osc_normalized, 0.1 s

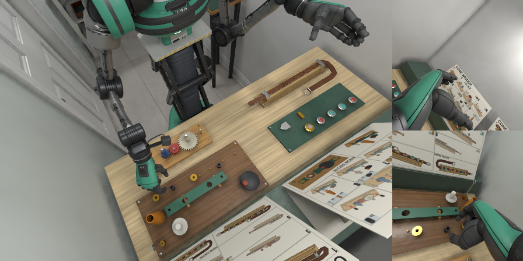R 496 -340 93, 13 21 -97, 84 -54 -1, 19, tips 15 23 124, 15 71 125, 6 44 74, -10 40 66, -22 39 60. L 486 260 391, 80 -60 -5, -60 -80 -2, 96, tips 15 12 123, 21 -106 124, 4 -106 125, -13 -107 122, -28 -104 102. Base. Camera 684 -247 770, -40 14 -91, 51 86 -9

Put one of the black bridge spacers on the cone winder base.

[0.013, -0.009, -0.051, 0.021, -0.010, -0.018, 0.60, 0.000, 0.000, 0.000, 0.000, 0.000, 0.000, 0.000, 0.000, 0.000, 0.000, 0.000, 0.000, 0.000, 0.000, 0.000, 0.000, 0.000, 0.000, 0.000, 0.000, 0.000, -1.00, 0.000, 0.000, 0.000, 0.000, 0.000, 0.000, 0.000, 0.000, 0.000, 0.000, 0.000, 0.000, 0.000, 0.000, 0.000, 0.000, 0.000, 0.000]
